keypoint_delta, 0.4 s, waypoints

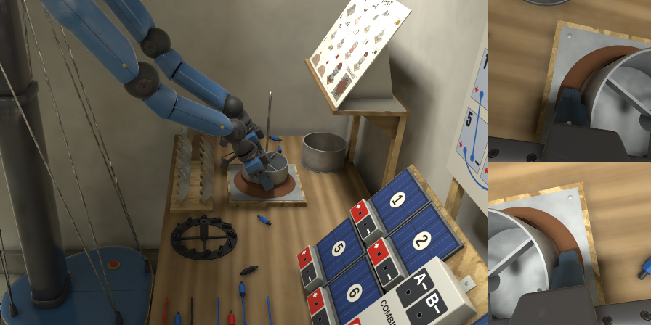R 111 834 1344, 51 86 4, 6 1 -100, 0. L 102 834 1521, 51 86 3, 7 0 -100, 0. Base. Camera 893, 2 49 87, 100 -4 0

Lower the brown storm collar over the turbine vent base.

R501492496499501499500501499 L500499504500500494500500504 B500500500
